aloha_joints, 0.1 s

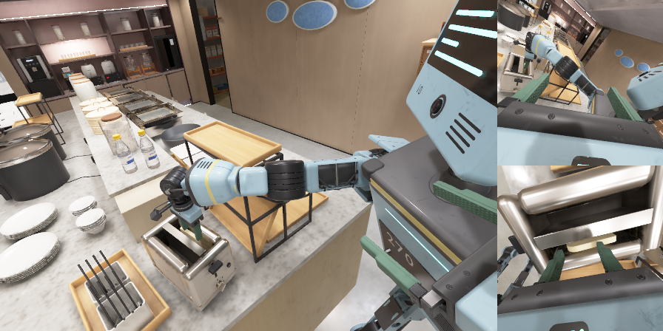R joints 125 -17 119 51 60 80 -68, 646 -310 1062, 3 -5 -100, 64 -76 6, 61. L joints 89 37 -7 137 -76 68 45, 276 100 1401, 19 -98 -7, -91 -20 35, 110. Torso joints 470. Camera 485 288 1639, -8 -85 -52, -98 17 -12
[1.557, 0.642, -0.117, 2.396, -1.335, 1.180, 0.790, 1.00, 2.190, -0.299, 2.081, 0.891, 1.048, 1.391, -1.178, 0.56, 0.470]

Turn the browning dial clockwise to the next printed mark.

[1.556, 0.642, -0.117, 2.397, -1.335, 1.180, 0.790, 1.00, 2.228, -0.281, 2.064, 0.844, 1.033, 1.457, -1.159, 0.85, 0.470]
